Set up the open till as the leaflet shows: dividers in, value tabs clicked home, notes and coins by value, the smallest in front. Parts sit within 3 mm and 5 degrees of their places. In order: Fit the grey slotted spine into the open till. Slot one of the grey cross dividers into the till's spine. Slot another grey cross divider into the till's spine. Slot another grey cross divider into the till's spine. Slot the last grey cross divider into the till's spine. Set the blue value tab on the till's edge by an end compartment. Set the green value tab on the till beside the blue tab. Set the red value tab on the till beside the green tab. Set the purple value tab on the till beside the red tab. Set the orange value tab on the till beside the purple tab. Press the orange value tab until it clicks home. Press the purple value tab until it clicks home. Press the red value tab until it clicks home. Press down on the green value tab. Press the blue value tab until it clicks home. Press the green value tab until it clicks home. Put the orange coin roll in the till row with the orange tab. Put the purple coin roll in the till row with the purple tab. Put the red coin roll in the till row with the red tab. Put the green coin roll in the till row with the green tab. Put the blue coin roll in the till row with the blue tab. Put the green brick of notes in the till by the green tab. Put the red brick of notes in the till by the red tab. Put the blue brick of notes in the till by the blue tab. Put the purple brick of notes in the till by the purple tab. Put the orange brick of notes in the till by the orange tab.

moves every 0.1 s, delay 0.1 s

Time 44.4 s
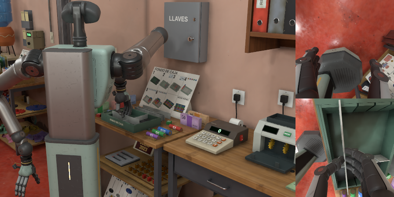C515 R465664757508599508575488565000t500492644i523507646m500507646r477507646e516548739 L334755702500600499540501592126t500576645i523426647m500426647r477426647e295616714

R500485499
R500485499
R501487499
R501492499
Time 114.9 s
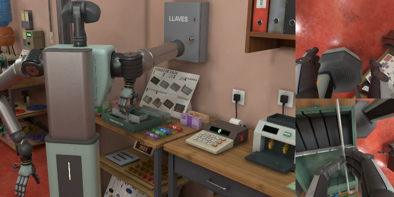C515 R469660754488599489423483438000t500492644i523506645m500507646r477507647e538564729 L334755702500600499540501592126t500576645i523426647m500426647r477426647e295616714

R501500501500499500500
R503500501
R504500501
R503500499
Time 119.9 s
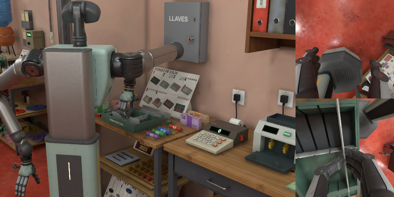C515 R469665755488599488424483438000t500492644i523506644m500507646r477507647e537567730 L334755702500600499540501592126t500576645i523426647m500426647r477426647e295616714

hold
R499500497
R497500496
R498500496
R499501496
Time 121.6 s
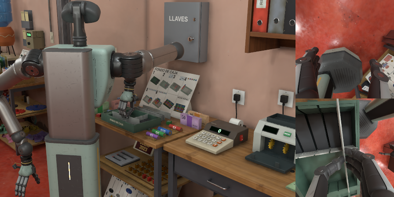C515 R469665755488599488424483438000t500492644i523506644m500507646r477507647e538568730 L334755702500600499540501592126t500576645i523426647m500426647r477426647e295616714

R501504498
R501507498
R501499499
R502499498t500522488i500477486r500489495
R501500498
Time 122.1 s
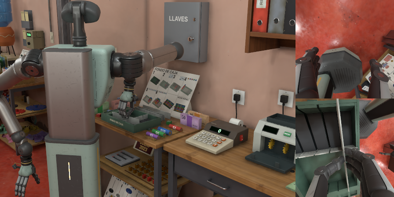C515 R469665755488599488423483438000t500492644i523506644m500507646r477507647e537568730 L334755702500600499540501592126t500576645i523426647m500426647r477426647e295616714

hold
hold
hold
R504500499
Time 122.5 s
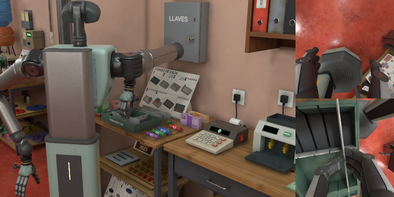C515 R469665755488599488423483438000t500492644i523506644m500507646r477507647e537568730 L334755702500600499540501592126t500576645i523426647m500426647r477426647e295616714

R506500500501499500500
R505501500
R504501501
R502501500
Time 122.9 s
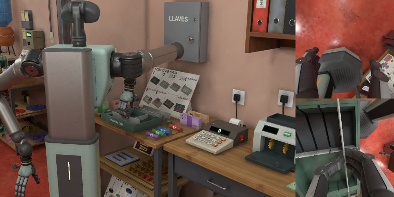C515 R469665755488599489424484437000t500492644i523506644m500507646r477507647e538568730 L333755702500600499540501592126t500576645i523426647m500426647r477426647e295616714

R499501498
R498501497
R497501495
hold
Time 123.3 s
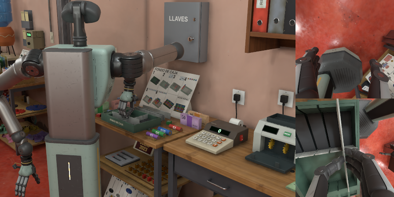C515 R469665755488599489424484438000t500492644i523506644m500507646r477507647e537568730 L334755702500600499540501592126t500576645i523426647m500426647r477426647e295616714

R499501495
R501502497
R502502499
R502502499
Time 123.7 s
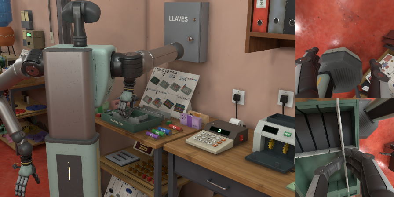C515 R469665754489599489424484437000t500492644i523506644m500506646r477507647e537568730 L334755702500600499540501592126t500576645i523426647m500426647r477426647e295616714

hold
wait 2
R502504498
R502507498
R501499499
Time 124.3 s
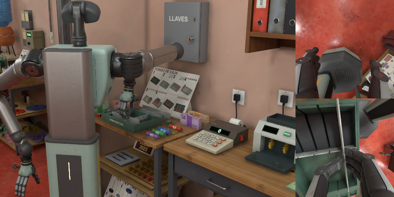C515 R469665754488599489424484437000t500492644i523506644m500506646r477507647e537568730 L334755702500600499540501592126t500576645i523426647m500426647r477426647e295616714

R502499498
hold
hold
hold
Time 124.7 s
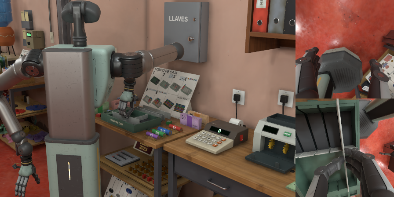C515 R469665755488599489424484437000t500492644i523506644m500506646r477507647e538568730 L334755702500600499540501592126t500576645i523426647m500426647r477426647e295616714

hold
R502494498
R502489498
R502486498
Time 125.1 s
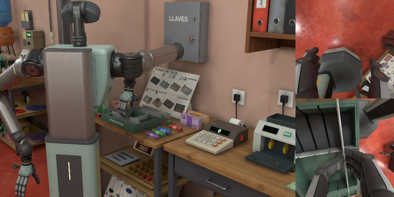C515 R469665754488599489424484437000t500492644i523506644m500506646r477507647e538568730 L334755702500600499540501592126t500576645i523426647m500426647r477426647e295616714

R502485498499500501500
R502485498
R502486498
R500491499
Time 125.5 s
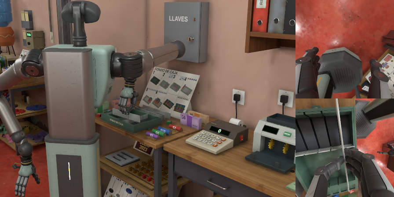C515 R469660754487599488423483438000t500492644i523505644m500506646r477507647e539565728 L334755702500600499540501592126t500576645i523426647m500426647r477426647e295616714

hold
R500499500
Ri500480487m500489495r500486494
R501498499500498500500
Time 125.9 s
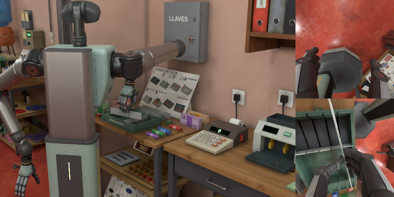C515 R469657754488598488424483438000t500492644i523503643m500506646r477509648e539564728 L334755702500600499540501592126t500576645i523426647m500426647r477426647e295616714

R500495499500490500500e491484504
R500493499500479500500e488478506
R500492500501467500500e483483509
R499493500500457500500e480485512
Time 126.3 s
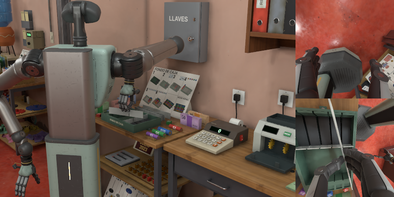C515 R469655754489598487431483430000t500492644i523503643m500506646r477509648e536558729 L334754702500600499540501592126t500576645i523426647m500426647r477426647e295616714

R499495501500453500500e476485513
R499496501500453500500e476486512
R498496500500453501500e479486509
R497497500500452501500e479485508
